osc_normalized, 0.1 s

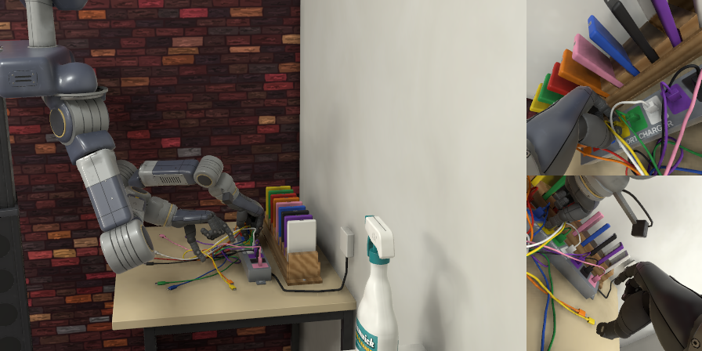R 400 -138 98, 44 -32 -84, 89 -1 46, 50, tips 15 3 124, 15 91 125, 6 44 74, -10 40 66, -21 39 60. L 547 24 51, 3 13 -99, -100 7 -2, 0, tips 13 -39 124, 16 -55 125, 6 -44 65, -10 -41 58, -21 -40 52. Base. Camera -72 -1752 739, 34 91 -26, 94 -35 -1

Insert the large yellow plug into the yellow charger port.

[0.000, 0.000, 0.000, 0.000, 0.000, 0.000, -0.04, 0.000, 0.000, 0.000, 0.000, 0.000, 0.000, 0.000, 0.000, 0.000, 0.000, 0.000, 0.000, 0.000, 0.000, 0.000, 0.000, 0.001, 0.024, -0.001, 0.006, -0.004, 0.99, 0.000, 0.000, 0.000, 0.000, 0.000, 0.000, 0.000, -0.004, -0.006, -0.002, -0.005, -0.006, 0.000, 0.000, 0.000, 0.000, 0.000, 0.000]
